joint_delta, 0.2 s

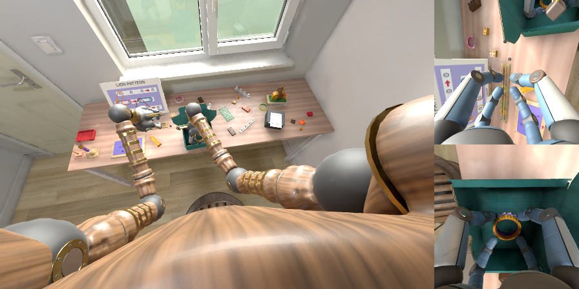R joints -45 17 27 85 -8 -99 64, 606 -1 793, 0 0 -100, 70 -71 0, 73, tips 0 -46 179, 46 0 179, 1 46 179, -46 0 179. L joints -1 8 8 111 15 -95 38, 682 237 941, 42 -22 -88, -71 -68 -17, 28, tips 0 24 179, 24 0 179, 0 -24 179, -24 0 179. Torso joints 488. Base. Camera 96 -12 1711, 42 -10 -90, -22 -98 0

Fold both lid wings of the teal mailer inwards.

R499500499509500492500499t500500500i500500500m500500500r500500500 L497499498501498501505501t500501500i500500500m500500500r500500500
